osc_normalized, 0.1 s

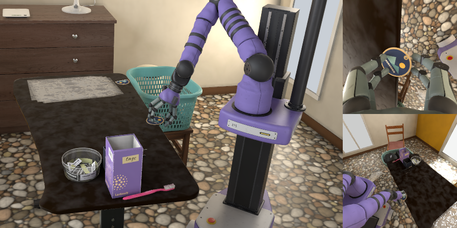R 149 -373 2, 32 -28 -91, -69 60 -42, 54, tips 19 -36 146, 18 34 146, -18 34 146, -18 -34 146. Camera 1627 326 824, -83 -36 -43, -43 90 8

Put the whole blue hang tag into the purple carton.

[0.012, -0.005, -0.002, -0.009, -0.026, -0.002, 0.28, 0.000, 0.010, 0.000, 0.000, -0.009, 0.000, 0.000, -0.009, 0.000, 0.000, 0.009, 0.000]
